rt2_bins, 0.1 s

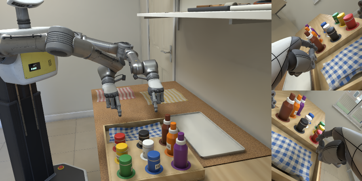R 599 -8 117, 15 -19 -97, 60 -76 24, 0, tips 27 85 102, 31 118 131, 5 44 70, -11 41 63. L 755 114 118, 16 -19 -97, -60 76 -25, 0, tips 28 -88 102, 31 -119 131, 5 -42 76, -10 -40 68. Base. Camera 1177 -867 568, -45 84 -32, 89 46 -4

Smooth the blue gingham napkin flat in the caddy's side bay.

0 128 128 127 128 128 128 255 128 128 128 128 128 128 128 128 128 128 128 128 128 128 127 130 129 128 255 129 127 126 128 128 128 128 128 128 128 128 128 128 128 128
